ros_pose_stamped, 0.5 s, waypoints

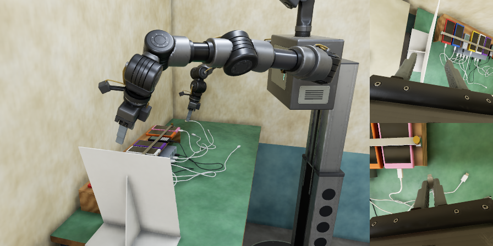R 523 -428 150, 29 -2 -96, -8 -100 0, 11. L 711 516 424, 33 -36 -87, -27 -92 28, 60. Base. Camera 543 1330 732, 0 -94 -33, -100 0 0
right_pose: {position: {x: 0.5225, y: -0.4279, z: 0.1499}, orientation: {x: 0.988, y: -0.038, z: 0.147, w: 0.006}}
right_gripper: {position: 0.0109}
left_pose: {position: {x: 0.7105, y: 0.5160, z: 0.4237}, orientation: {x: 0.961, y: -0.108, z: 0.193, w: 0.166}}
left_gripper: {position: 0.0599}
base: {forward: 0.0000, left: 0.0000, turn_left: 0.000}

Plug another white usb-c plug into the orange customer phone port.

right_pose: {position: {x: 0.5581, y: -0.2904, z: 0.1424}, orientation: {x: 0.980, y: -0.120, z: 0.155, w: 0.018}}
right_gripper: {position: 0.0001}
left_pose: {position: {x: 0.7108, y: 0.5161, z: 0.4236}, orientation: {x: 0.961, y: -0.109, z: 0.193, w: 0.166}}
